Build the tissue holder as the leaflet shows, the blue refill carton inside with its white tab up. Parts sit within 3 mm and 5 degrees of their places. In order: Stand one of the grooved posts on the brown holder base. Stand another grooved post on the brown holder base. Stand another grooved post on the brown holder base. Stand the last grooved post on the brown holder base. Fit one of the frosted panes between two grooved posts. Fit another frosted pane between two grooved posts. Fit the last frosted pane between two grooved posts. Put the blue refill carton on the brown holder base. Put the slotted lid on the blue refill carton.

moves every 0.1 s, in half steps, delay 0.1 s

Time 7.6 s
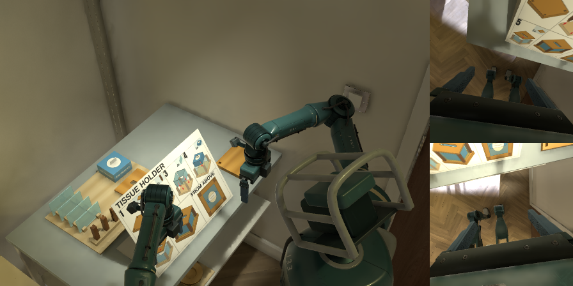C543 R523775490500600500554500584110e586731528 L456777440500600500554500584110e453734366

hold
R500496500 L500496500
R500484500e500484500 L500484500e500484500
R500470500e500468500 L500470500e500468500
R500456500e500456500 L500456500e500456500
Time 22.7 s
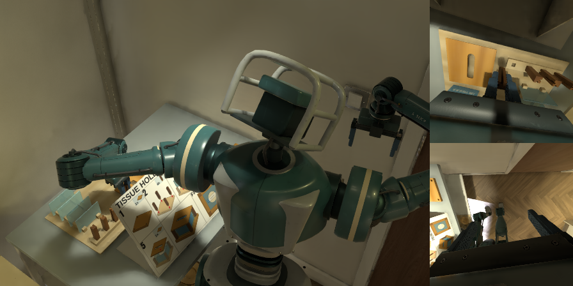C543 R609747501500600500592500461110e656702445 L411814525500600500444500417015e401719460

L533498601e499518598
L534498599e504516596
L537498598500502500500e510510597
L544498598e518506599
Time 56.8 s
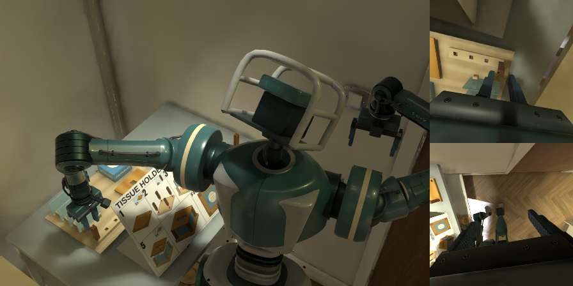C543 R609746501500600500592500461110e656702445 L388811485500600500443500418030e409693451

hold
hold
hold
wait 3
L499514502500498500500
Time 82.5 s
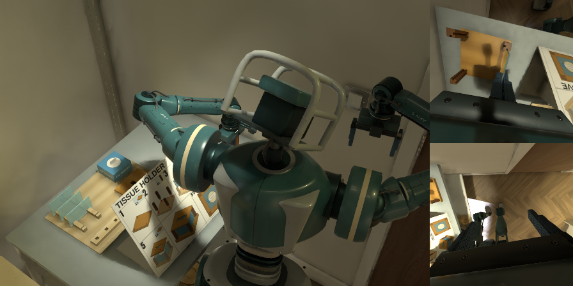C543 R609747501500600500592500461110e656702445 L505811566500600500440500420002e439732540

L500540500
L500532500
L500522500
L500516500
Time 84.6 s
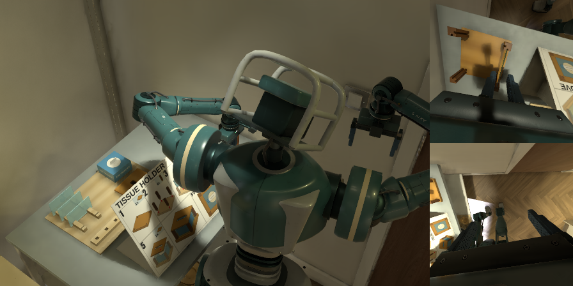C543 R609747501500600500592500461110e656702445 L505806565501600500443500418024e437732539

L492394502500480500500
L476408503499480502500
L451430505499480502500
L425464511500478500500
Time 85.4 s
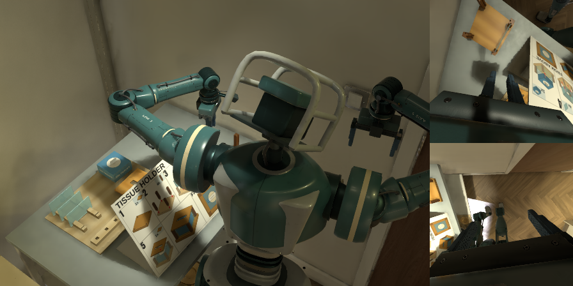C543 R609747501500600500592500461110e656703445 L484781568501600500471500404024e421723527

L390522513500468500500
L392520513500468500500
L391520511499468502500
L391520506501468503500
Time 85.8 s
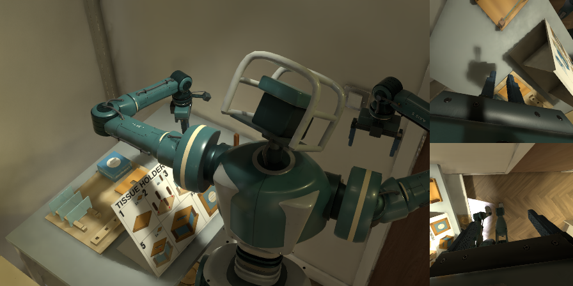C543 R609747501500600500592500461110e656703445 L461785571501600500493500400024e411723514

L391522499502468501500
L391522490502468501500
L393524480500468500500
L397522471499468502500
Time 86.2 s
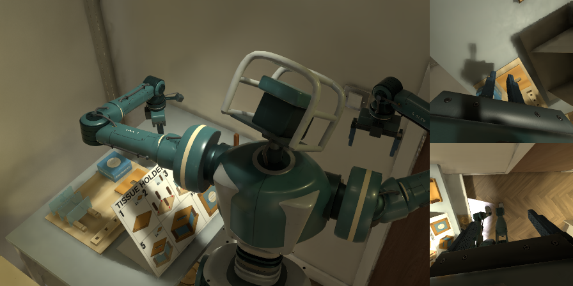C543 R609747501500600500592500461110e656703445 L438790570500600501517501401024e406722503

Re500498500 L398522462499466502500e480498441
L403522453500468500500e482500437
L408524443500468500500e483500431
L413522434500470500500e488496431
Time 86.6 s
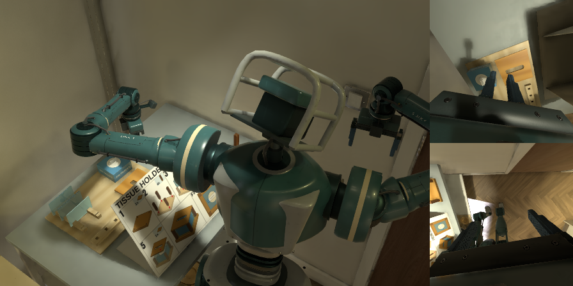C543 R609746501500600500592500461110e656702445 L416795562500600500540500408024e402721491

L419520428500470500500
L424520422499472502500
L428520419499472502500
L429520417502474501500
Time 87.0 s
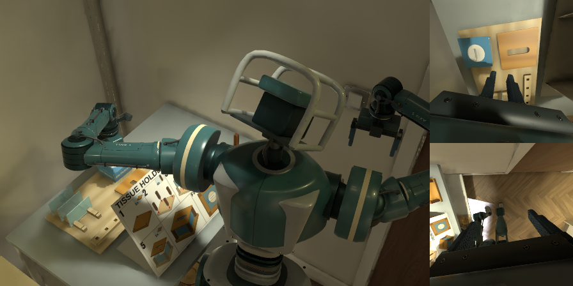C543 R609747501500600500592500461110e656702445 L399799547500600500559500419024e400720476

L430520416500476500500e505498429
L430520416500476500500e506502439
L429520417500478500500e509502443
L433518419499480502500e509502450
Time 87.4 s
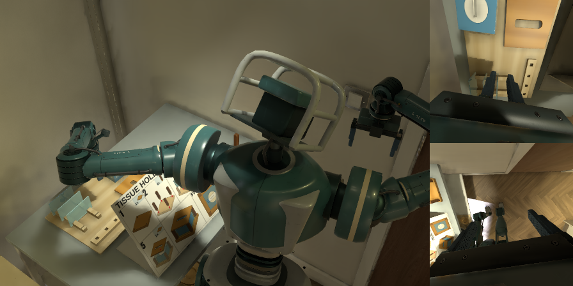C543 R609747501500600500592500461110e656702445 L384804529500600500573500432024e401719462

L439516428499484502500
L451522443500488500500
L467532461500492500500
L480534478499494502500
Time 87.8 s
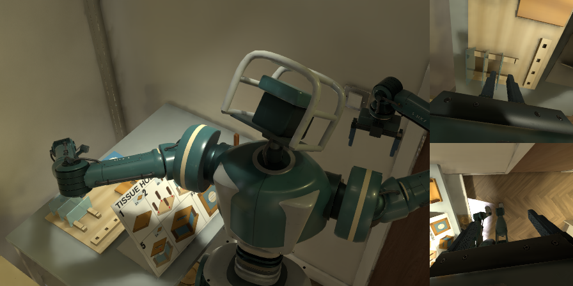C543 R609747501500600500592500461110e656702445 L372808513500600500581500441024e402720453

L491528491
L498518499
hold
hold
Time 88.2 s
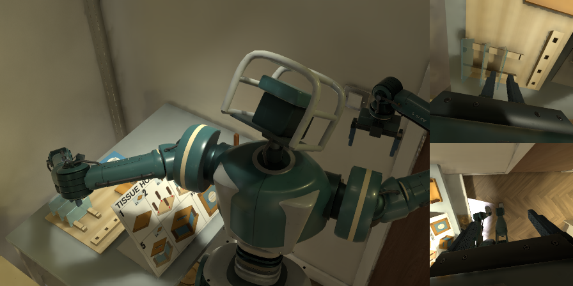C543 R609747501500600500592500461110e656702445 L369814510499600500582500443024e402722454

hold
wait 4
L500512500
L501526498501500498500
L500534500
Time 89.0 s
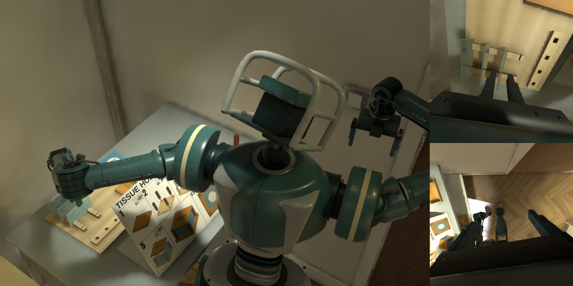C543 R609747501500600500592500461110e656702445 L369815510499600500582501443024e402722454

L500536500
L500528500
L500520500
hold
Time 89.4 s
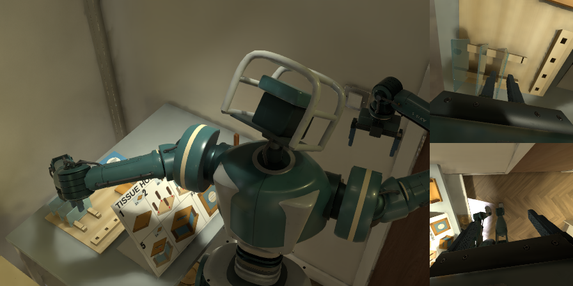C543 R609747501500600500592500461110e656702445 L369822510500600500582500443024e402726456

hold
hold
L500500500500500500476
hold
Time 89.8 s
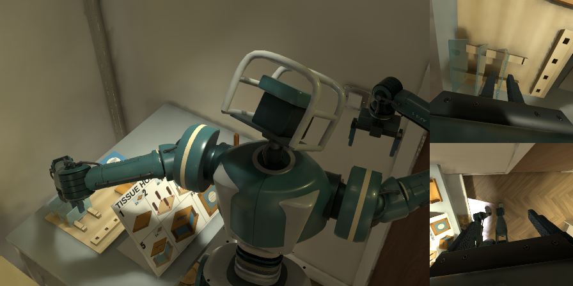C543 R609747501500600500592500461110e656702445 L369823510500600500582500443024e402726457

hold
hold
hold
hold
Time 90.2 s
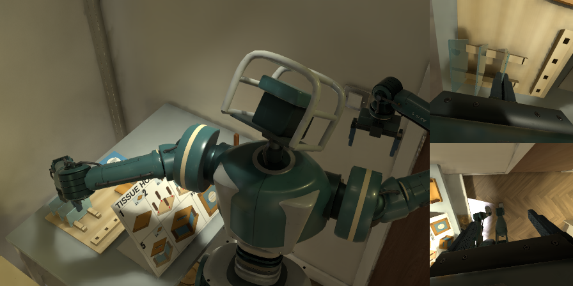C543 R609747501500600500592500461110e656702445 L369823510500600500582500443002e402726457

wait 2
L500484500
L500466500
L504452502
L509450512500502500500
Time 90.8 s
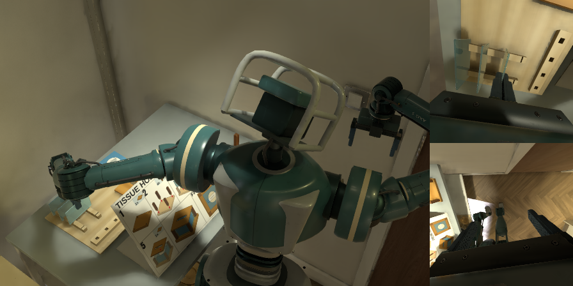C543 R609747501500600500592500461110e656702445 L369818510500600500582500443002e402725456

L526464532498506499500
L543482551498510499500e495496522
L557492570500516500500
L565492581502520501500
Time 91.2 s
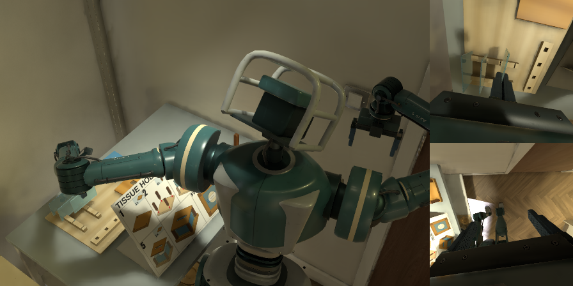C543 R609747501500600500592500461110e656702445 L376812518500600500579500439002e402721457

L569492586500522500500
L569492586501522498500
L569490586501524498500e496508566
L570492584500528500500e501510569
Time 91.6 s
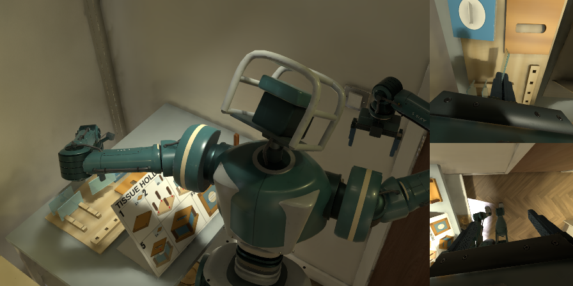C543 R609747501500600500592500461110e656702445 L390810537500600500568500427002e400721469

L569492586500530500500e504510575
L569492586500528500500e509508576
L570490584500530500500
L573490584500532500500
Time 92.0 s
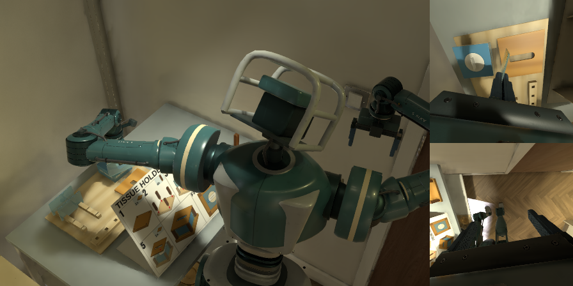C543 R609747501500600500592500461110e656702445 L405808555500600500552500414002e401723484

L578492577500532500500
L581492572501532498500
L587490566503534499500
L591490559502534501500
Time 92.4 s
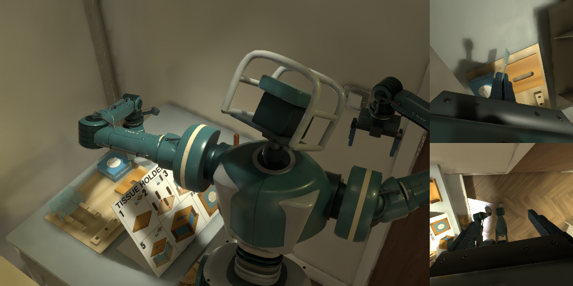C543 R609747501500600500592500461110e656702445 L421806571500600500530500404002e405723502

L597490551500534500500
L601490544500534500500
L601492535500532500500
L605490528501534498500
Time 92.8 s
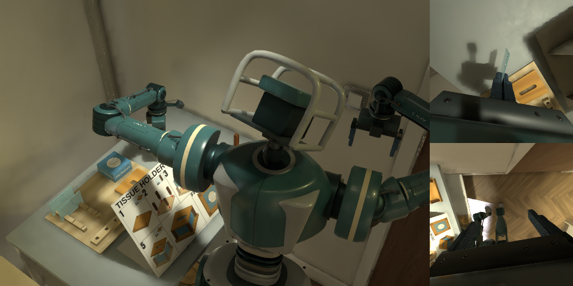C543 R609747501500600500592500461110e656702445 L442804582500600500505500400002e412724516

L607490520501532498500e543494554
Re502506501 L610492513500532500500e547492556
L610492508500532500500
L610490504500530500500
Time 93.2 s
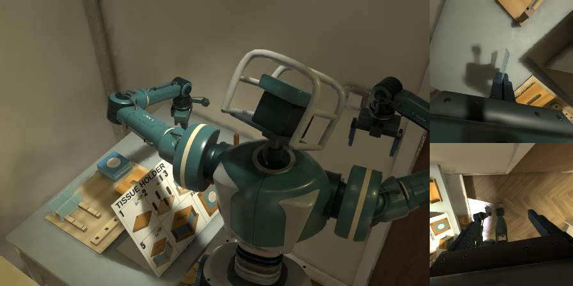C543 R609747501501600500592499461110e656702445 L464802586500600500481500402002e422723527

L611490502500528500500
L609492501498528499500
L610492504499528497500e570496548
L610490504501526498500
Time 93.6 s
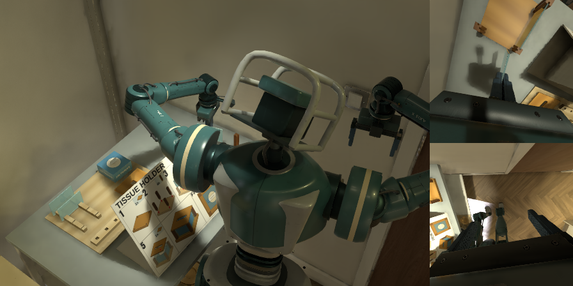C543 R609747501501600500592499460110e656703445 L488800587500600499460500408002e434723538

L608490503501522498500
L605492501500520500500
L595492502500518500500
L583494502500514500500
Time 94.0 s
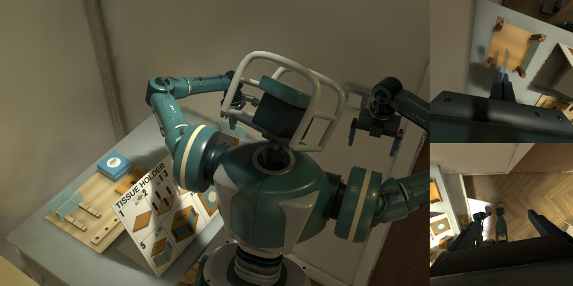C543 R609746501501600500592499461110e656703445 L510798588500600500446500416002e449723546

L561506502501510498500
L542516503501508498500
L521522503e527504506
L507520499e516500504
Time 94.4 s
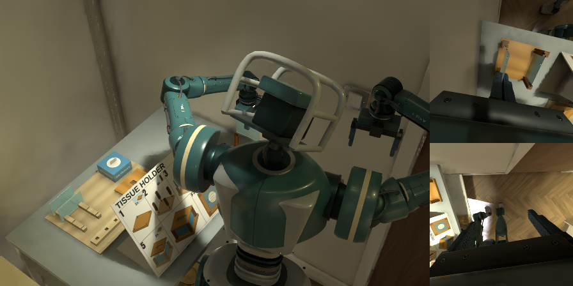C543 R609747501501600500592500461110e656703445 L522800589501600500440500420002e461725549

L500512500e504504502
hold
L500498500
hold
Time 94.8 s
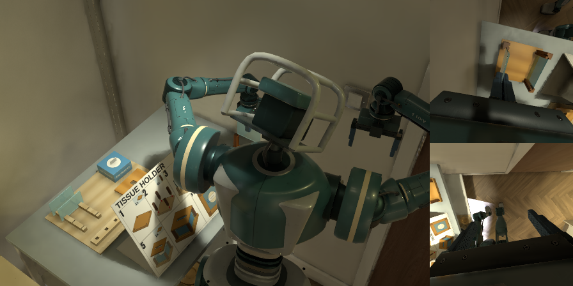C543 R609747501500600500592500460110e656704445 L523802589501600500440500420002e462726550

hold
hold
hold
L499504502
L499508502
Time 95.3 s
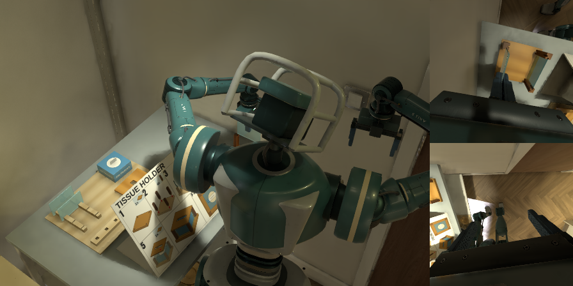C543 R609747501500600500592500461110e656704445 L523802589501600500440500420002e462726550

L500508500
L500506500
hold
hold
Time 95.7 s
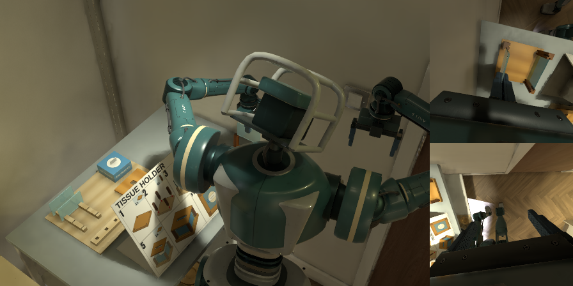C543 R609747501500600500592500461110e656704445 L523804589501600500440500420002e462726550

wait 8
L500502500
L500506500
L500508500
L500508500
hold
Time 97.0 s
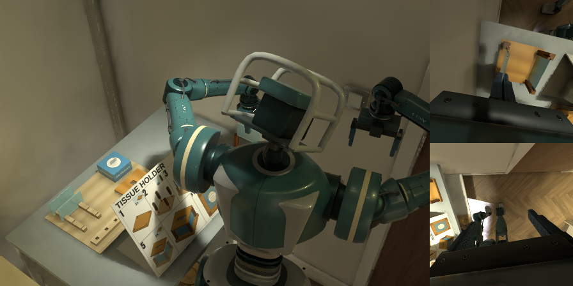C543 R609747501500600500592500461110e656704445 L523805589501600500440500420002e463727550

hold
hold
L500512500
L500526500
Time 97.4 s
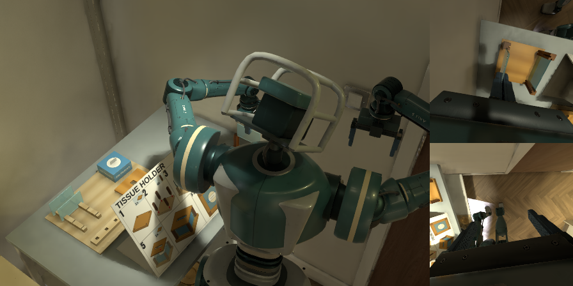C543 R609747501500600500592500461110e656704445 L523805589501600500440500420002e463727550

L500538500
L499542502
L500544500
L500540500
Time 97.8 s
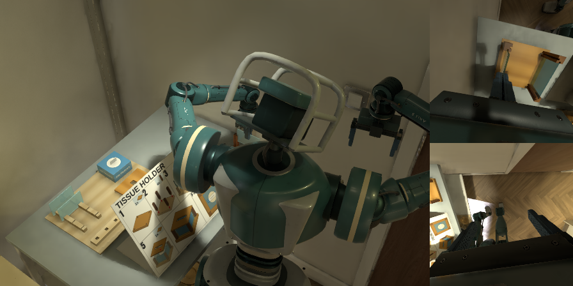C543 R609747501500600500592500461110e656704445 L522814589501600500440500420002e464731550

L500532500
L499522502
L500516500
L500512500
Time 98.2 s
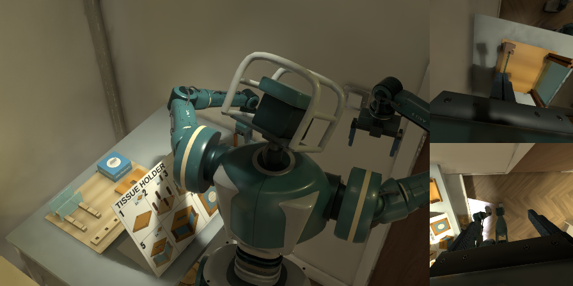C543 R609747501500600500592500461110e656704445 L523820589501600500440500420002e466735549

L500508500
hold
hold
L500502500499500502522
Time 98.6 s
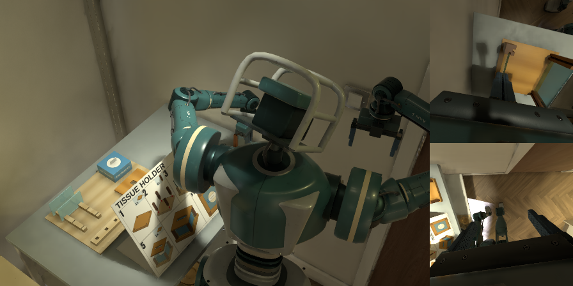C543 R609747501500600500592500461110e656704445 L523821589501600500440500420002e466736549

hold
L500502500500500500500
hold
Le502492501
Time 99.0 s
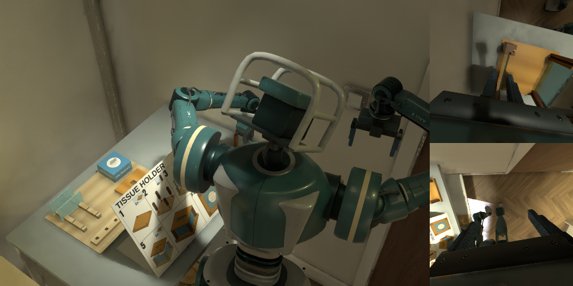C543 R609747501500600500592500461110e656704445 L523821589500600500440500420024e467736549

L500488500
L502470501
L496458500
L489452499500498500500
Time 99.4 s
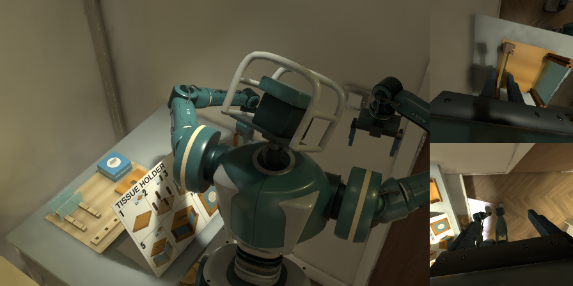C543 R609747501500600500592500461110e656703445 L523817589500600500440500420024e466734549

L468464496500494500500
L442480493500492500500
L418494491500486500500
L402496487500482500500e420484476
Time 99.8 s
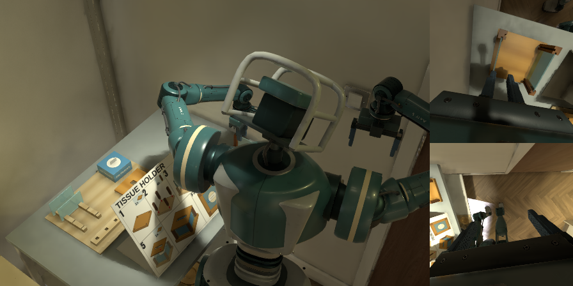C543 R609747501500600500592500461110e656703445 L514811588500600500444500417024e458730548

L394498485500480500500
L391498486498478499500
L391500486497474501500
L390500485499472502500
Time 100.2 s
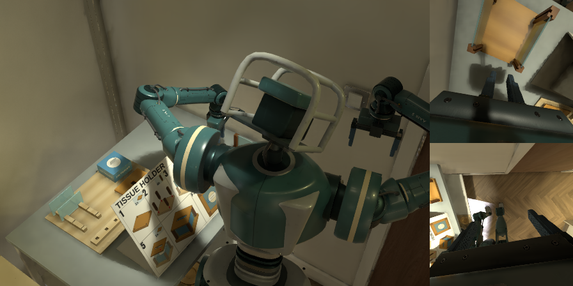C543 R609747501500600500592500461110e656704445 L491810585501600500458501409024e440727541

L392498484499472502500e431488451
L391498486500472500500
L394498485500470500500
L392500481499468502500
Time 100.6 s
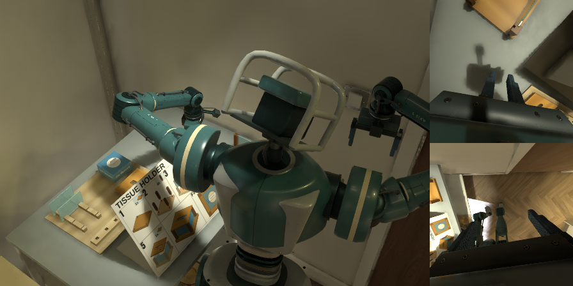C543 R609747501500600500592500461110e656703445 L468810581500600500477500403024e425725531

L393498478499468502500
L393498475500468500500
L396496470500466500500
L397498464499466502500
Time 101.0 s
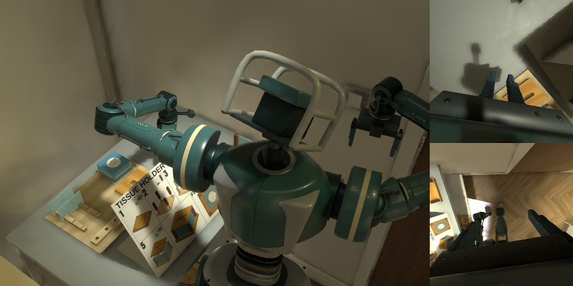C543 R609747501500600500592500461110e656703445 L446810576500600500501500400024e414725518

L399498460499466502500
L401498457500466500500
L404498451500466500500
L404498447499468502500e477494430
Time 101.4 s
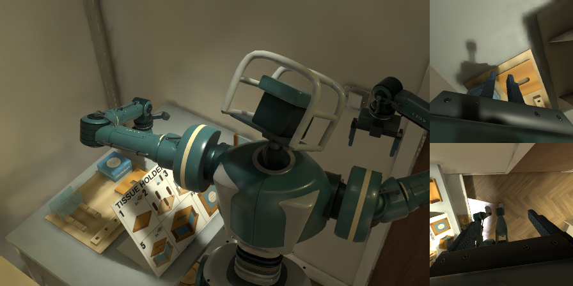C543 R609747501500600500592500460110e656703445 L425809567500600500526500403024e406723503

L407498442499468502500e481496428
L410498439500468500500e481496428
L412498436500468500500e484496430
L415498435500468500500e489494430
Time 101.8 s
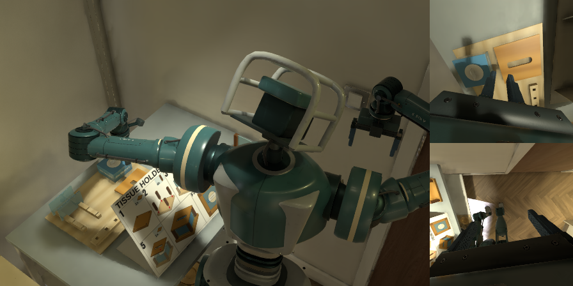C543 R609747501500600500592500461110e656703445 L405809554500600500548500412024e401722488

L416498433499470502500e493496434
L414498432499472502500e497496439
L415498430500474500500e499498444
L415498430500474500500e501498448
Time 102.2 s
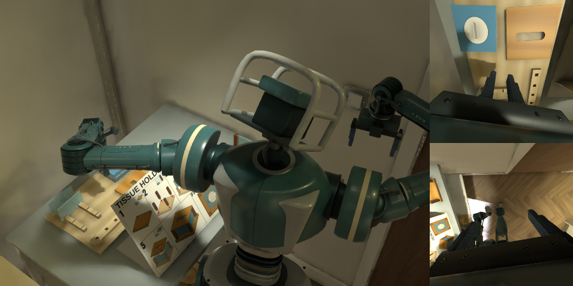C543 R609747501500600500592500461110e656703445 L387809539500600500566500425024e400721474

L416498433500476500500
L418498434500478500500
L424498440499482502500
L434498445499486502500
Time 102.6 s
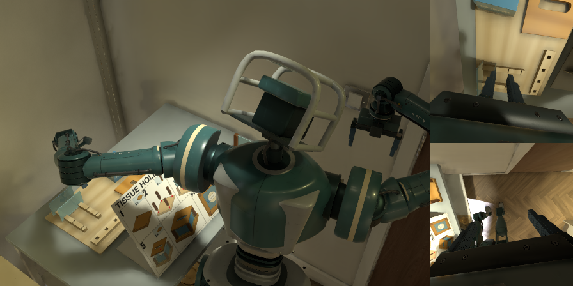C543 R609747501500600500592500461110e656703445 L370808525500600500578500437024e400721465

L452508460499490502500
L466524474500492500500
L482530488
L493524496
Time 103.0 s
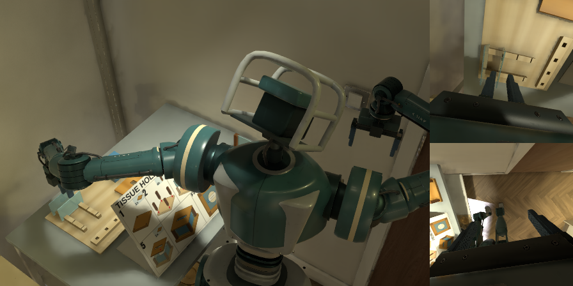C543 R609747501500600500592500460110e656703445 L361811517500600500582500443024e401723463

L498514499
hold
hold
hold
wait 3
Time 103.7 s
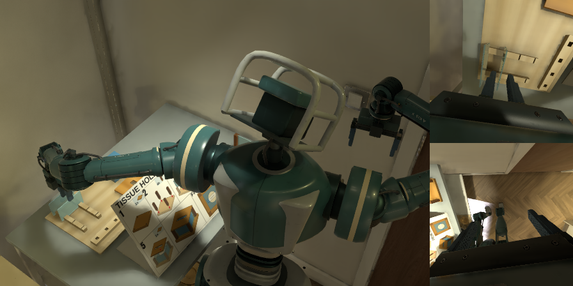C543 R609747501500600500592500460110e656703445 L360814517500600500582500443024e400725464

L500512500
L500526500500498500500
L502534501
L501536503
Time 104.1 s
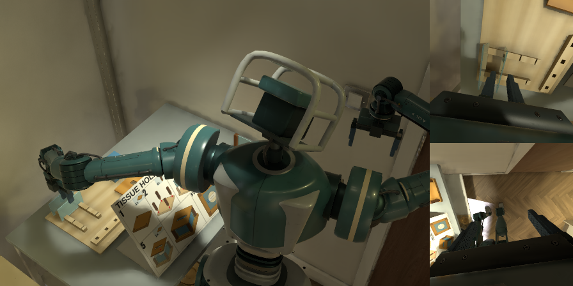C543 R609747501500600500592500461110e656703445 L360817517500600500583500444024e400726464

L499528502
L500518500
L501510498
hold
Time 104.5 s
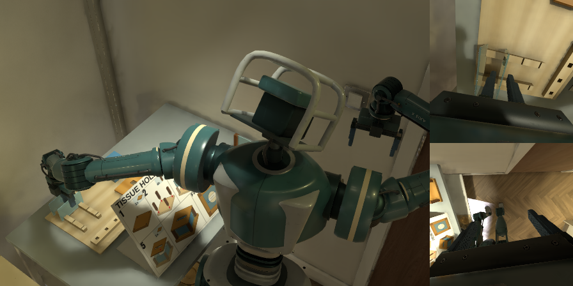C543 R609747501500600500592500461110e656703445 L360823517500600500583500444024e400729467

hold
L500500500499500502476
hold
hold
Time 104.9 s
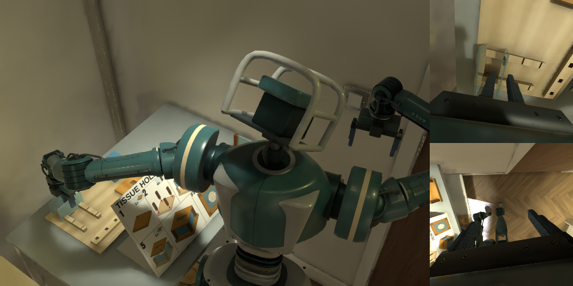C543 R609747501500600500592500461110e656703445 L360823517499600499583500444019e400729467

hold
hold
hold
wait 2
L500482500
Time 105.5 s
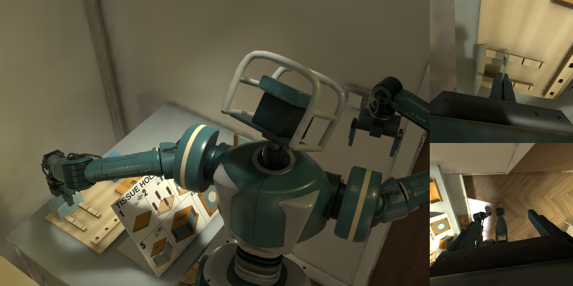C543 R609747501500600500592500461110e656703445 L360823517499600499583500444002e400729467

L502460501
L504436505
L512422511
L534428530
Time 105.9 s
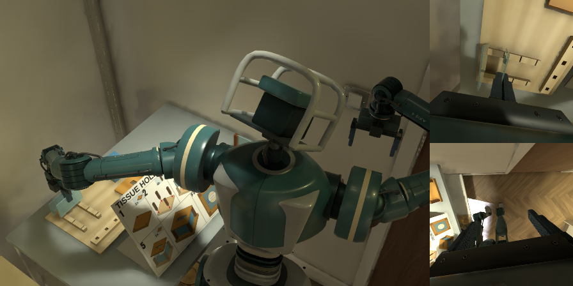C543 R609747501500600500592500461110e656703445 L361815517499600499583500444002e400725464

L555444546e501480494
Re500498500 L573464563501502498500e498488512
L581478572e497490530
L585486574e497496539
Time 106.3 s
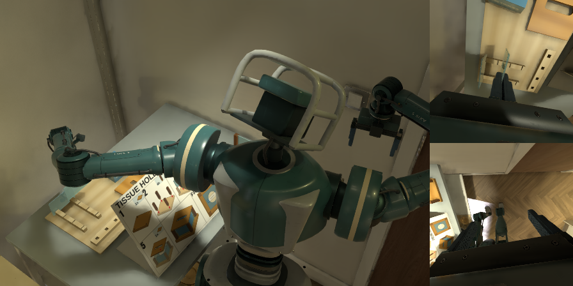C543 R609746501500600500592500461110e656703445 L371803526499600500583501444002e400719463

L585484574
L583484573
L583484573
L585484574
